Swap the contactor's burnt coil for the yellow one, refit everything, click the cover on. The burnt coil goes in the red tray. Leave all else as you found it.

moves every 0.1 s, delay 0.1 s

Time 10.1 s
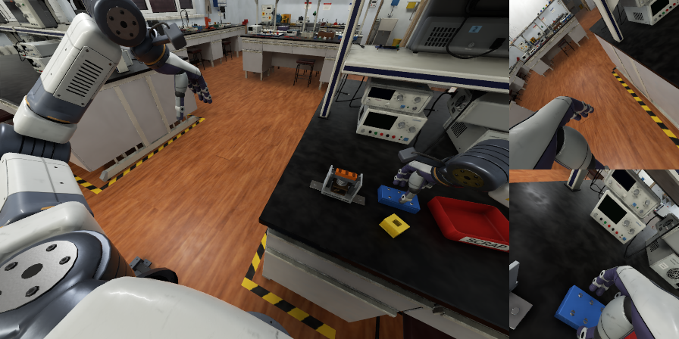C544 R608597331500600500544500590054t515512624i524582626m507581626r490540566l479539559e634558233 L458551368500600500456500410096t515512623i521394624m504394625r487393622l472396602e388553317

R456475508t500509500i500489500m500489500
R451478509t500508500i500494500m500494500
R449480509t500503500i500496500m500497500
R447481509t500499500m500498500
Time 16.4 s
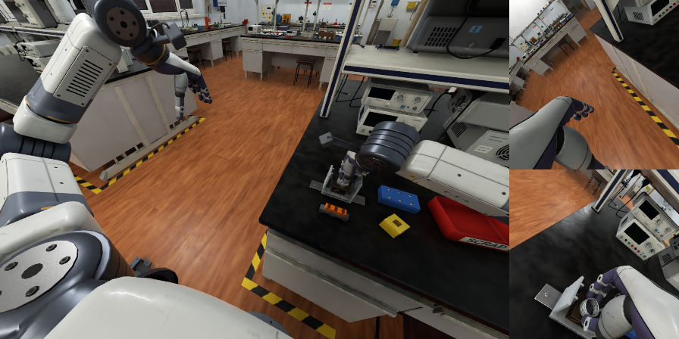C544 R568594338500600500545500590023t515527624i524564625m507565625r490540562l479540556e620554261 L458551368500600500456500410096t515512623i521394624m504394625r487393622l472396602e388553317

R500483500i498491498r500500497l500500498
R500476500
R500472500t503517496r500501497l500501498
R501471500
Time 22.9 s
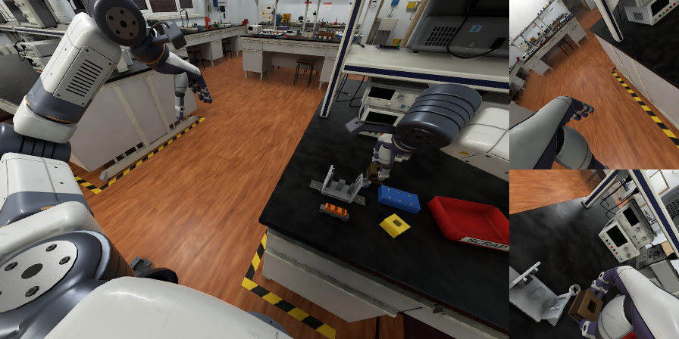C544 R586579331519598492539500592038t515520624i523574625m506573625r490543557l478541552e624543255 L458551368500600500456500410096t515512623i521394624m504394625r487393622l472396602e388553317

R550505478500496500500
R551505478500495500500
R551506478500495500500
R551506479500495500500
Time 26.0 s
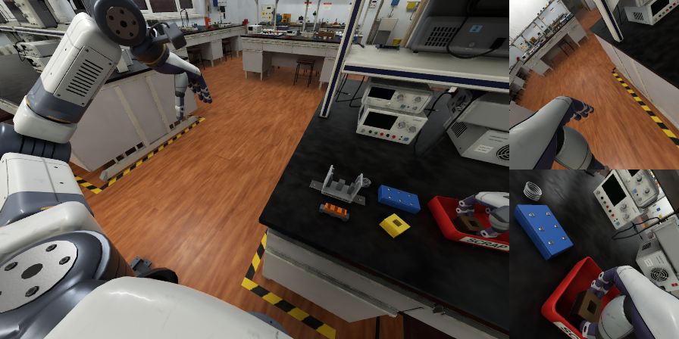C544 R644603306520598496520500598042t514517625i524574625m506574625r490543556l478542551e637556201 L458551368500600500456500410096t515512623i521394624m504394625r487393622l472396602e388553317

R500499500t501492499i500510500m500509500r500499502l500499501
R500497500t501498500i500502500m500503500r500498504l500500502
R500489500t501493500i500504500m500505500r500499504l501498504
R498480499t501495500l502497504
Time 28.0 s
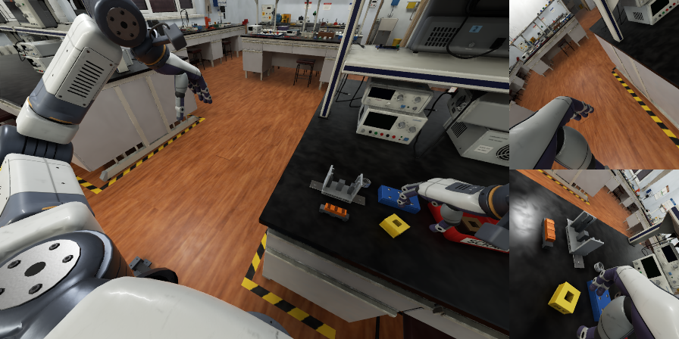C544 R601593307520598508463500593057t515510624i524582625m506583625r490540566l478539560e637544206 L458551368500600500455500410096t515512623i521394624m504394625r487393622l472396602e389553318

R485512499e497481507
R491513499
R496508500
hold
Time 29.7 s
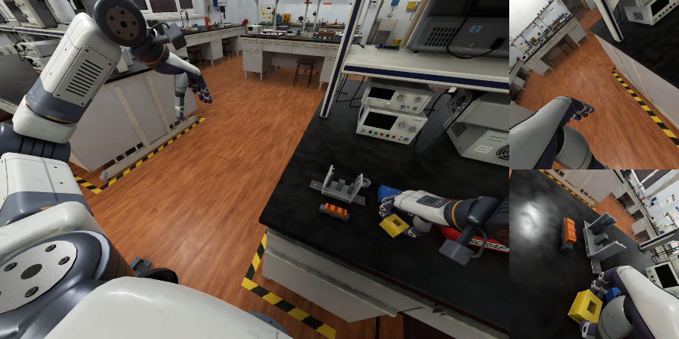C544 R595604307519598509458500591038t515519624i524573625m506573625r491540563l479539557e636538211 L458551368500600500456500410096t515512623i521394624m504394625r487393622l472396602e388553317

R501498500
R501492500r500500497l500500498
R500480500l500500498
R498470501m499489497r499501497l500500498
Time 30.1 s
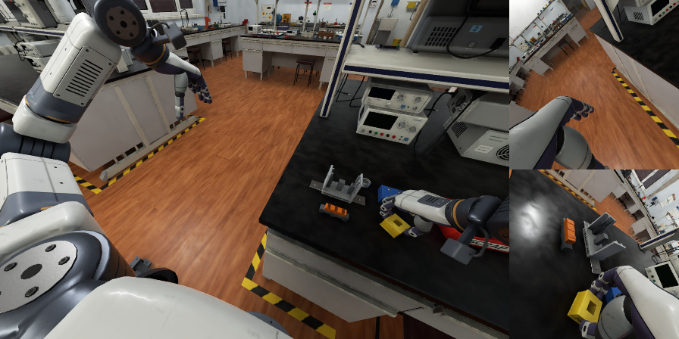C544 R595603307519598509458500591038t515519624i524572625m506572625r491540560l479539555e636537211 L458551368500600500456500410096t515512623i521394624m504394625r487393622l472396602e388553317

R493467507e496483506
R489470513500503500500i499487498l500501498e494478516
R486477515499509500500e493479523
R486483515499515500500t502526493i499487497r500501499e492480526
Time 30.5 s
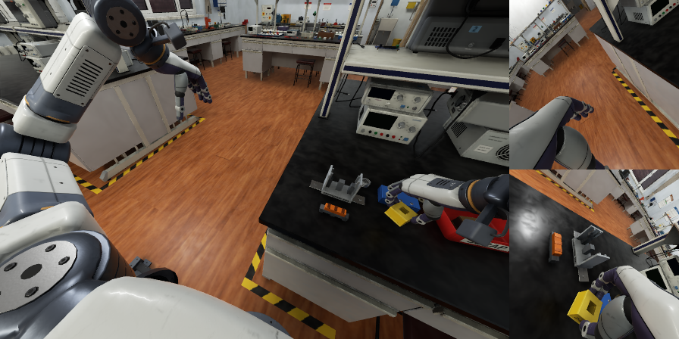C544 R593590310519598509460500592038t515519624i523572625m506572625r490541557l479540552e634531213 L458551368500600500456500410096t515512623i521394624m504394625r487393622l472396602e388553317

R485484517500519500500
R484483519501520500500r500501499l500501499
R482484522501520500500
R480484523500520500500
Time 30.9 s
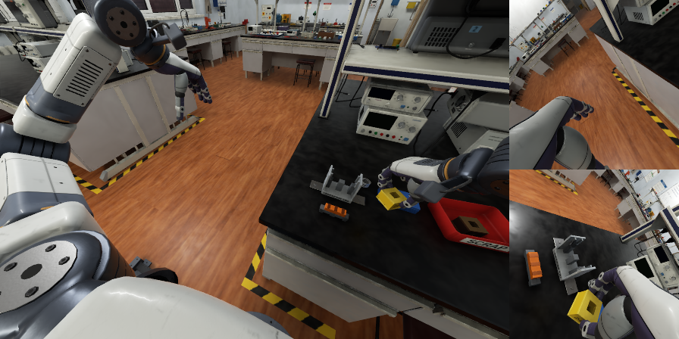C544 R586583318521598503487500599038t515519624i524573625m506573625r490542556l478541551e628520229 L458551368500600500456500410096t515512623i521394624m504394625r487393622l472396602e388553317

R479484524500520500500
R478484524500520500500
R480485522500520500500
R482488520500519500500e470481532
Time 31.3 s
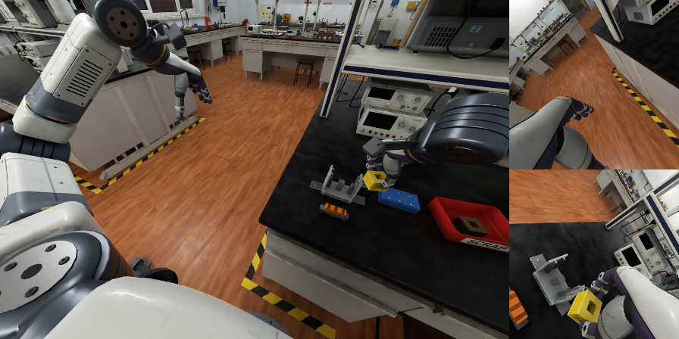C544 R578577326520598497512500599038t515519624i524573625m506573625r490542556l478541551e621514242 L458551368500600500456500410096t515512623i521394624m504394625r487393622l472396602e388553317

R484491518501519500500
R486495516501518500500
R487502515500513500500
R488509515500507500500
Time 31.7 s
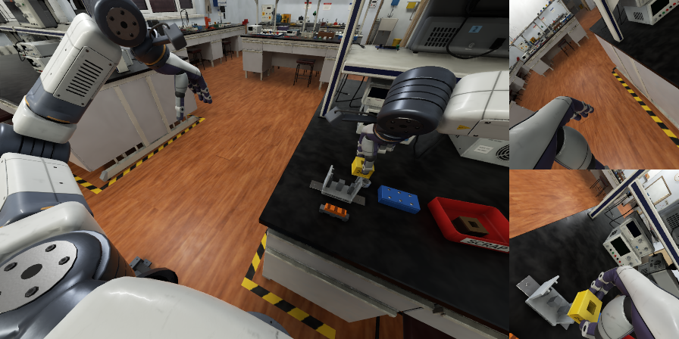C544 R571573335519598492541500591038t515519624i524573625m506573625r490542556l478541551e607507257 L458551368500600500456500410096t515512623i521394624m504394625r487393622l472396602e388553317

R491519510500503500500t501525494m500488496r500501500
R496526505
R499528501
R500525500
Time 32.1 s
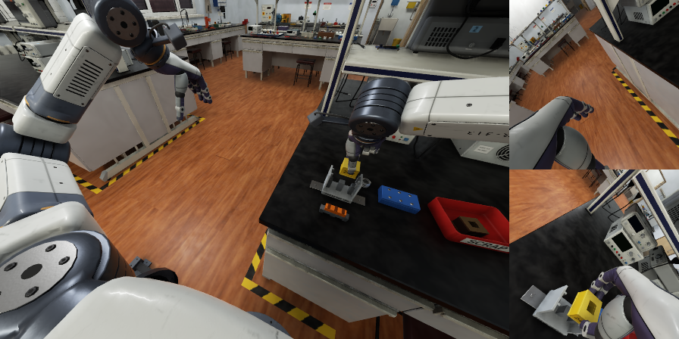C544 R567580338518598491545500589038t515519624i524572625m506573625r490543556l478541551e604510262 L458551368500600500456500410096t515512623i521394624m504394625r487393622l472396602e388553317

R500515500
hold
R500500499
hold
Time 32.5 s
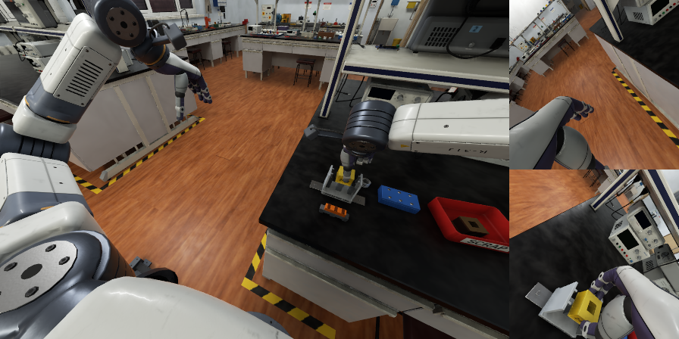C544 R567587338518598491545500589038t514519624i524572625m506573625r490543556l478541551e604513264 L458551368500600500456500410096t515512623i521394624m504394625r487393622l472396602e388553317

R500500500
R500503500
R500507500500501501500
R501510500
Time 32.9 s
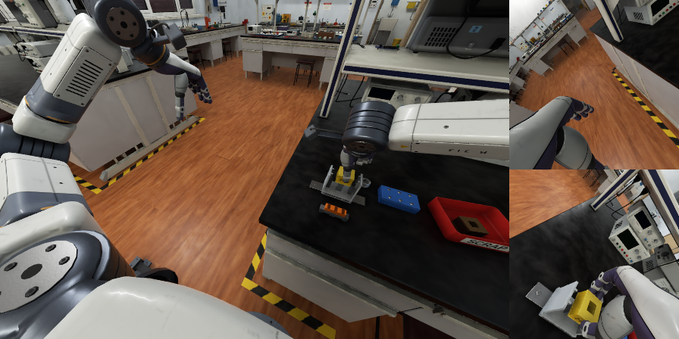C544 R567588338518598491545500589038t514519624i524572625m506573625r490543556l478541551e604514265 L458551368500600500456500410096t515512623i521394624m504394625r487393622l472396602e388553317

R501510500
R500513500
R499517500
R500519500e498507506
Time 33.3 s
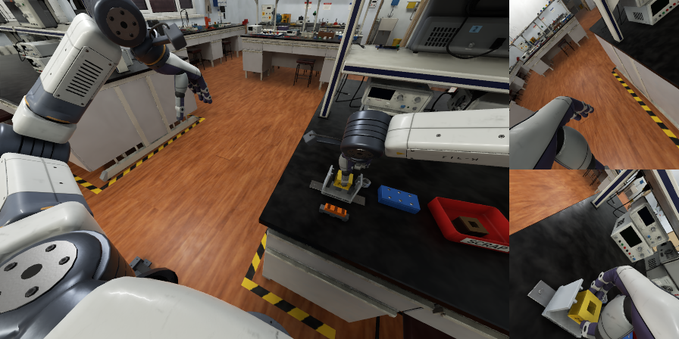C544 R568592338517598491546500589038t514519624i524572625m506573625r490543556l478541551e605516266 L458551368500600500456500410096t515512623i521394624m504394625r487393622l472396602e388553317

R500517500e498505505
R500510500
hold
hold
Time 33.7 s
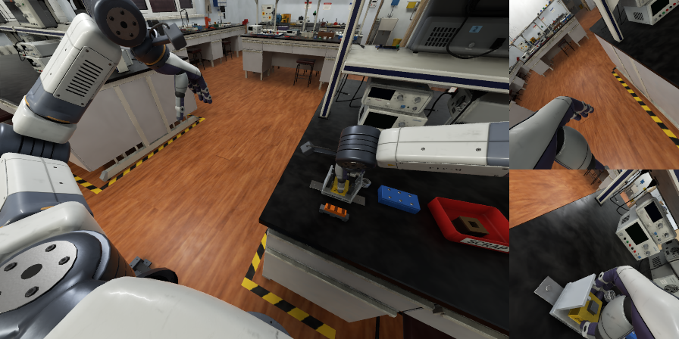C544 R568599338517598491546500589038t514519624i524572625m506573625r490543556l478541551e604518268 L458551368500600500456500410096t515512623i521394624m504394625r487393622l472396602e388553317

R500501500t502520496i499490498m500491497
Rt501507499i500497499m500497499
Rt500499500i500501500m500501500
Rt500497500i500503500m500503500
R500500500t500495500i500505500m500505500
R500497500t501492500i500510500m500510500r500499502l500500503
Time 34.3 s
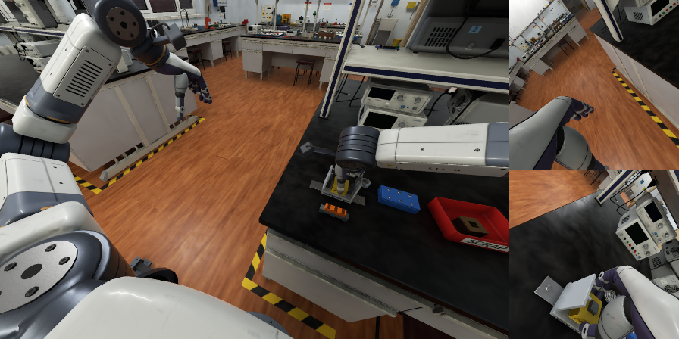C544 R568599338517598491546500589043t514516624i524574625m506575625r490543556l478541551e604518268 L458551368500600500456500410096t515512623i521394624m504394625r487393622l472396602e388553317

R500487500t501494500i500507500m500507500r500498506l500499503
R500476500t501498500r500499504l501498506
R500467500r500499503l500499504
R502464500t500507500i500495500m500495500r500499505l501499505
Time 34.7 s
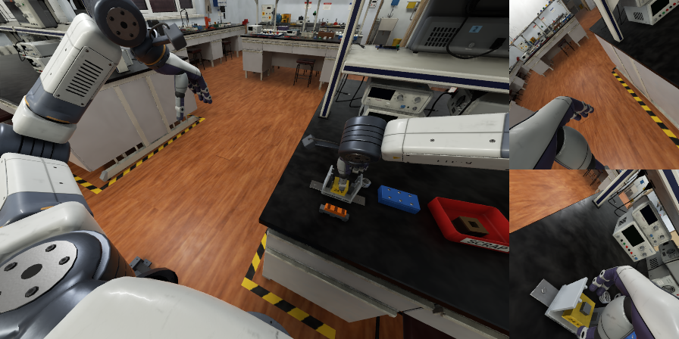C544 R567592338517598491546500589057t515510624i524582625m506583625r490541561l479540555e604516266 L458551368500600500456500410096t515512623i521394624m504394625r487393622l472396602e388553317

R508465502r500499505
R517472505500500502500i500495500m500495500
R532488510502499506500t500502500i499499500m500499500l500500501
R544506513505499509500t500509499i499495499m500496499r500500499l500500499
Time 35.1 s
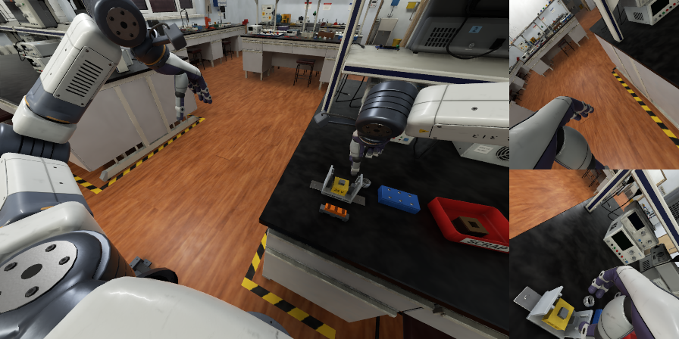C544 R575579341514599492545501589046t515517624i524577625m506577625r490540566l479539559e609512259 L458551368500600500456500410096t515512623i521394624m504394625r487393622l472396602e388553317

R549520514506500511500t500503500i500498500m500498500r499500500l500500501
R545526513506500510500t501513498i500493499m500493499r500501498l500500498
R534531510504499506500t500497501i500501501m500500501r500500501l500500501e518523490
R521533507502499503500e509517498
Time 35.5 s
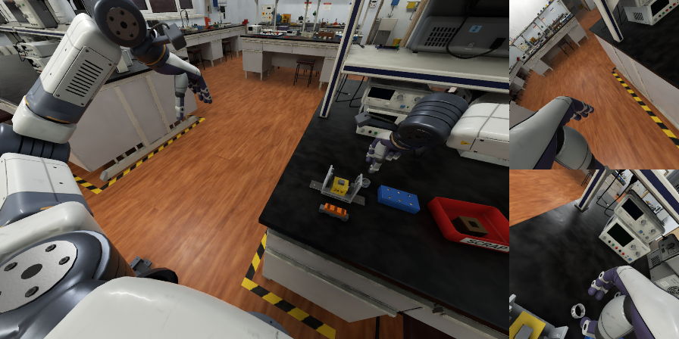C544 R590588346501600499545500589033t516525623i524572625m506573625r490540565l479539559e618521253 L458551368500600500456500410096t515512623i521394624m504394625r487393622l472396602e388553317

R510530504e504514503
R504526501i500501500
R500515500
hold
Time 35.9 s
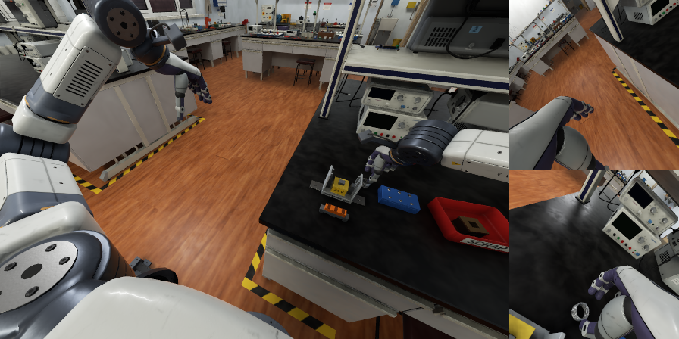C544 R595600347500600500544500590041t515519625i523575626m506575626r490540566l479539560e621528253 L458551368500600500456500410096t515512623i521394624m504394625r487393622l472396602e388553317

R499500500
hold
R500501500
R501507500
R501514500t500508500i500494500m500494500
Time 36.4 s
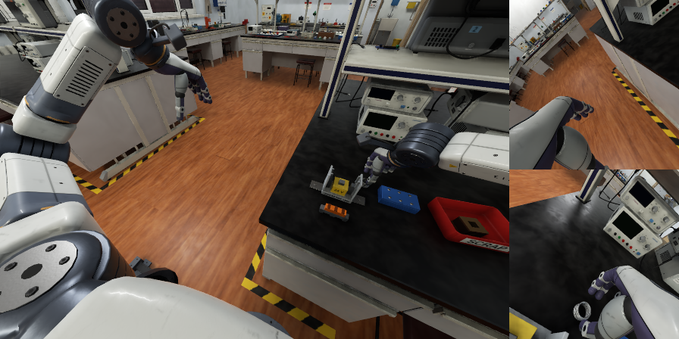C544 R594600347500600500544500590041t515519625i523575626m506575626r490540566l479539560e621528253 L458551368500600500456500410096t515512623i521394624m504394625r487393622l472396602e388553317

R500517499t500514500i500487500m500488500
R500515499i500487500m500487500
R500509500t500504499i500498499m500498499
R500505500t501509497i499498498m500498498r500500498l500500498
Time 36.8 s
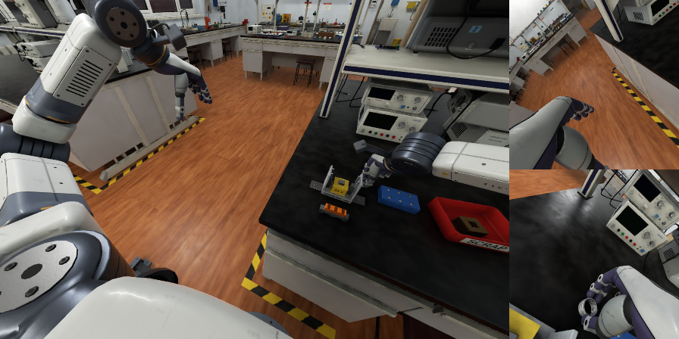C544 R595606347500600500544500590024t515527625i524566626m506566626r490540566l479539560e621531254 L458551368500600500456500410096t515512623i521394624m504394625r487393622l472396602e388553317

Rt502517494i499495498m500496497r500500497l501500497
Rt502517494i499492498m500493497
Rt502516495m500492498r500500497l501501497
Ri499491498r500500497
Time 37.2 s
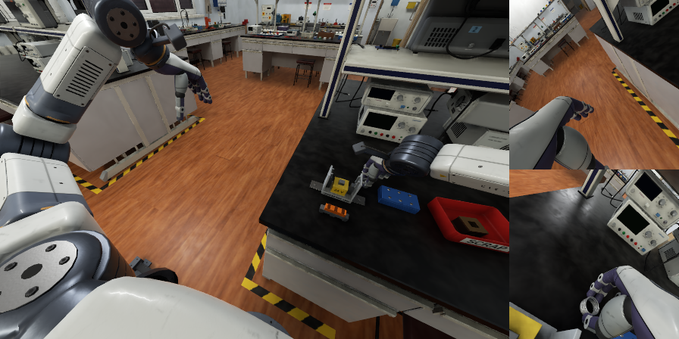C544 R595607347500600500544500590022t515530624i524567625m506567625r490540563l479539557e622532255 L458551368500600500455500410096t515512623i521394624m504394625r487393622l472396602e388553317

Rt501515496l500500498
R500498500r500500497l500500498
R500493500
R500484500r500501497l500501498
